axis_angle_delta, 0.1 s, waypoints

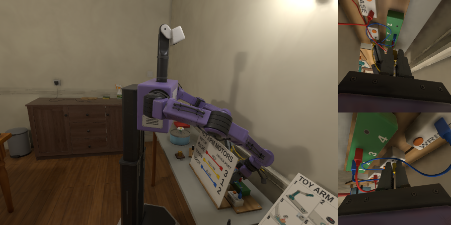R 480 -157 857, -52 20 -83, -36 -93 0, 11. L 483 2 952, 23 -53 -82, 92 40 0, 11. Base. Camera 248 -1018 1442, -13 95 -28, 99 16 6

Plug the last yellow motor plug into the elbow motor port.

right position: 0.0 -0.1 0.0; rotation: 0.74 0.68 0.03 0.9; gripper: 0.0
left position: 0.0 0.0 0.0; rotation: 0.90 -0.44 0.03 0.2; gripper: 0.0
base: 0.0 0.0 0.0
